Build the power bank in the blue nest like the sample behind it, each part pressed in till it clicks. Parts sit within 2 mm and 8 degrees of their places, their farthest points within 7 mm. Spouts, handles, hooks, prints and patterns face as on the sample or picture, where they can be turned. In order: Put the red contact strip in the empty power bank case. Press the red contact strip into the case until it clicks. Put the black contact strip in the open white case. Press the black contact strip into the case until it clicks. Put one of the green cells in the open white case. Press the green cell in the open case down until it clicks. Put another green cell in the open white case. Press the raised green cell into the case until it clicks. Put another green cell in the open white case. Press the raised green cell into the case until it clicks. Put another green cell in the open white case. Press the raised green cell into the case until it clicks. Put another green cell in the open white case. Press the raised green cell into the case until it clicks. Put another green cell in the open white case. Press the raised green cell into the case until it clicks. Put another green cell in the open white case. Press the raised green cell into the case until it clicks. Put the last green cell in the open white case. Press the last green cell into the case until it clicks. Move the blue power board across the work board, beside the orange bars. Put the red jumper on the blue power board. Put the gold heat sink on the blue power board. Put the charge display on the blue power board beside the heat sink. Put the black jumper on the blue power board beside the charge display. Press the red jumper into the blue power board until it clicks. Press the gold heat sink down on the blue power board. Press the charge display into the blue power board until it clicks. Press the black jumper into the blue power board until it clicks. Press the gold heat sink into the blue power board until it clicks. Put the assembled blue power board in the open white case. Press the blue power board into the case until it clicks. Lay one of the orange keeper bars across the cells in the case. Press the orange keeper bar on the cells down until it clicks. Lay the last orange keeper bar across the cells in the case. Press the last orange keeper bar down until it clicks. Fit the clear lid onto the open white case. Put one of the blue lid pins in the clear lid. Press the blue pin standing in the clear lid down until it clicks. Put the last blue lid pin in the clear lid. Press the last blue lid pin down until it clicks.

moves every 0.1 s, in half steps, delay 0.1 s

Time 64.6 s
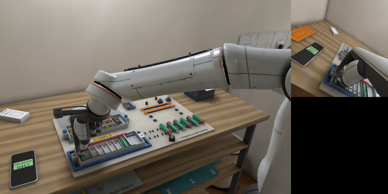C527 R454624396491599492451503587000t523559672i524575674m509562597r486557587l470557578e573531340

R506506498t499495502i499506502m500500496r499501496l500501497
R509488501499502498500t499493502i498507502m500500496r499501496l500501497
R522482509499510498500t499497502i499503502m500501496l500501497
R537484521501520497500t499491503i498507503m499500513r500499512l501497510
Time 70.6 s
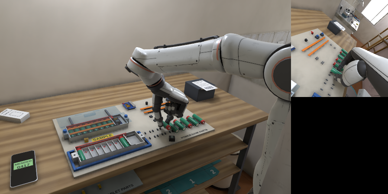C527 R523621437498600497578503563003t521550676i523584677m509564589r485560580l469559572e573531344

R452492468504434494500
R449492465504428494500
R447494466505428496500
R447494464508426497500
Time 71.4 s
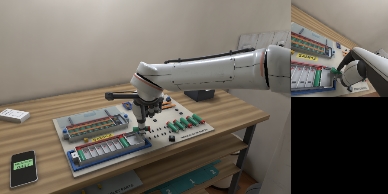C527 R500619423505599509480492598003t521550676i523584677m509564589r485560580l469559572e591532329

R454494466506432504500
R460496472506440504500
R465496474505446507500
R471494479503454508500
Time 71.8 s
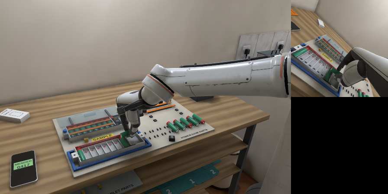C527 R490618417499599515437488577003t521550676i523584677m509564589r485560580l469559572e596534325

R475496484502462506500
R478498487502466506500
R478498487502466506500
R480496486502466506500
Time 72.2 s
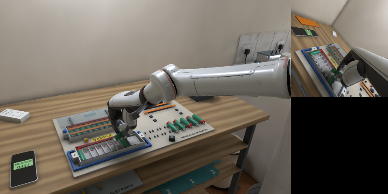C527 R484618413492598516419485556003t521550676i523584677m509564589r485560580l469559572e596534324

R478496487502468506500
R479498489500468506500
R478498487499468504500
R478496487499468504500
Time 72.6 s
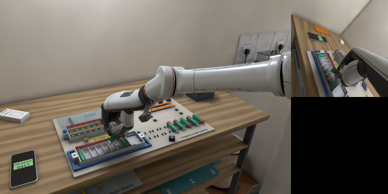C527 R480618411487598515409482537003t521550676i523584677m509564589r485560580l469559572e593533324

R477498485500462506500
R473498484500458506500
R470498483500456506500
R463498479501446508500
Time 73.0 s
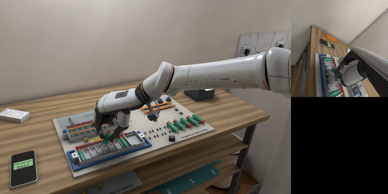C527 R473617407480597512403479508003t521550676i523584677m509564589r485560580l469559572e588532328

R457500475500436511500
R456502478497436510500
R462504482496444508500
R474508486496458506500
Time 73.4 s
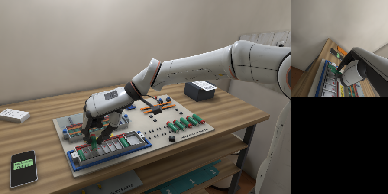C527 R464617401471596502410474465003t521550676i523584677m509564589r485560580l469559572e576531341

R484510491497474503500
R494506496497488503500
hold
hold
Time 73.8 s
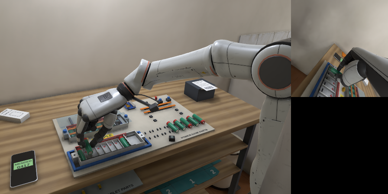C527 R460619399469595496419471450003t521550676i523584677m509564589r485560580l469559572e569532350

hold
R501500497
R501506497
R503512497503498501500
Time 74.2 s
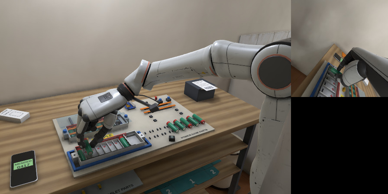C527 R460620399469595495419470450002t521550676i523584677m509564589r485560580l469559572e568532350

R503512497
R501508497t499508498i501492498r500501499
R503506497
R505506496
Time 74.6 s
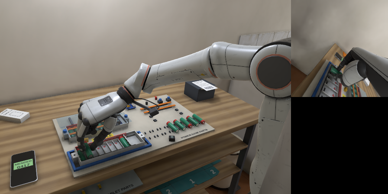C527 R460622398468595496419471449002t520550676i522584677m509564589r486561579l469559572e568532350

R504504499494500496500t501509498
R501504504487500492500
R500506506485500493500
R499506504487500494500t501507498i501493498
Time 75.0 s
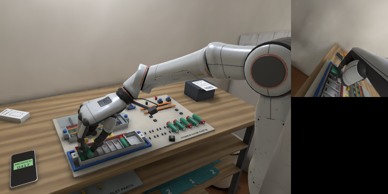C527 R460624398472595490418471451002t520551677i522584677m509564589r486561579l469559572e566533352

R499502503t500502499i500498499
Rt500499500i500501500
Rt500499500i500502500
R502500499500500500500t500499500i499503500
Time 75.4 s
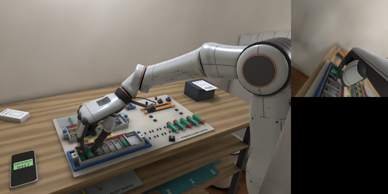C527 R460624399474595486417470452005t519548677i523584677m509564589r486561579l469559572e564534356

Rt500498499i499503500
Rt500498500i499504501
hold
Ri499504501
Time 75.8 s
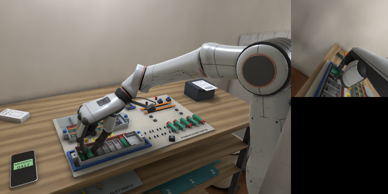C527 R460624399474595486417470452007t519547676i522585677m509564589r486561579l469559572e564534356

Ri499504501
Rr501500500l499500500
Ri499504501
hold
R502498499501504497500i499504501r499500500l501500500
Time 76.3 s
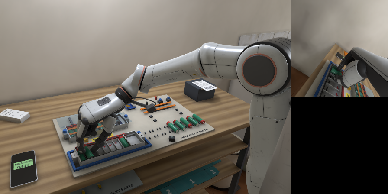C527 R460624399474595486417470452008t519546677i522587677m509564589r487561579l468559572e564534356

R499492498501522491500i499505501
R496484495500542483500i500502500m500500501r499500501l501500501
R495480493499552479500t501498500i500499500m500498504r500499502l501498503
R496480495500552481500i500497500m500499505r500499505l501499505
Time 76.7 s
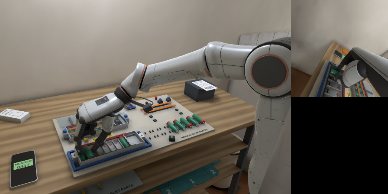C527 R460623398479597489409477466010t519546677i521591678m509564589r486561580l468559572e567532350

R499486498501548485500t501499500i500497500m500498510r500499504l502497505
R500488500500546487500t501500500m500500507r500498509l501498507
R500492500497544491500t501500500i500499500m500500504l500500505
R498492501497544491500m500500503r500499506l500500504
